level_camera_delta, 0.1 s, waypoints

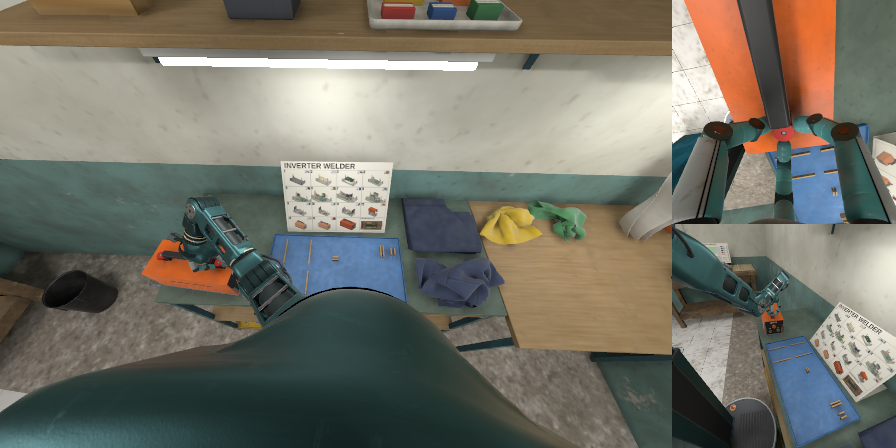R -392 696 293, 0 100 0, 73 0 68, 26, tips 0 -22 150, 18 11 151, -18 11 151. Base. Camera 844, 0 84 54, 100 0 0

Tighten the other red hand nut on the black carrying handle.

R499501500500475500501t500500500i500500500m501500500 B500500500
